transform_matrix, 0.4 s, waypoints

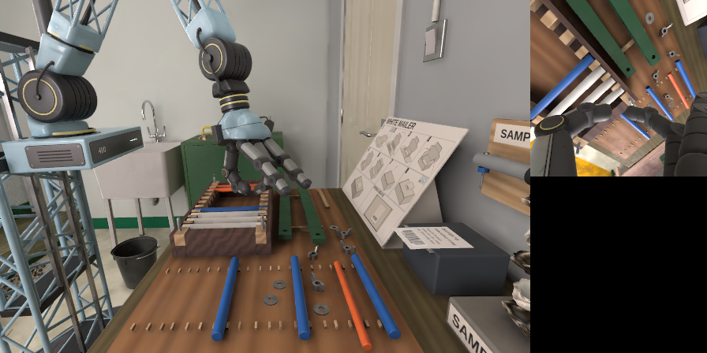R 584 -257 131, 14 -16 -98, 65 -73 22, 20, tips 0 -23 158, 30 123 158, 0 21 160, -30 124 157. Camera 595 -820 322, 3 96 -27, 100 -4 -5
matrix: 0.747 0.649 0.143 0.584 0.665 -0.729 -0.164 -0.257 -0.002 0.218 -0.976 0.131; gripper: 0.020; thumb: 0.000 -0.023 0.158; index: 0.030 0.123 0.158; middle: 0.000 0.021 0.160; ring: -0.030 0.124 0.157

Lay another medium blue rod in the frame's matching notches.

matrix: 0.355 0.915 0.193 0.629 0.935 -0.347 -0.074 -0.341 0.000 0.207 -0.978 0.110; thumb: 0.000 -0.022 0.158; index: 0.030 0.125 0.157; middle: 0.000 0.020 0.160; ring: -0.030 0.125 0.157
